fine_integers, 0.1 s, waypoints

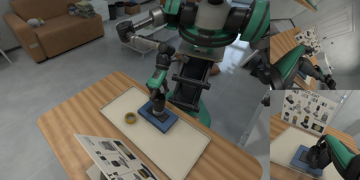R 545 -94 148, 10 29 -95, 94 -35 0, 25, tips 16 20 106, 16 75 107, 6 45 63, -10 42 56, -22 42 51. L 495 239 334, 12 -98 17, -95 -6 32, 96, tips 15 12 123, 21 -106 124, 4 -106 125, -13 -107 122, -28 -104 102. Base. Camera 991 11 667, -62 -33 -71, -44 90 -3
54509,-9431,14788,-24103,-16772,-3770,2548,1578,1951,10629,1634,7469,10731,633,4528,6252,-1042,4222,5616,-2186,4166,5064,49500,23890,33420,12661,-7948,11204,9600,1505,1196,12309,2112,-10565,12424,398,-10618,12530,-1256,-10691,12154,-2811,-10439,10221,0,0,0

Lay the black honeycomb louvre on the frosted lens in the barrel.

54509,-9431,14588,-23469,-16343,-4962,1048,1579,2657,10509,1752,6677,10529,636,4448,6305,-1016,4207,5636,-2147,4165,5056,49563,23945,33405,12580,-8010,11101,9600,1504,1196,12310,2112,-10563,12425,399,-10616,12531,-1257,-10692,12153,-2812,-10438,10222,-22,1,1
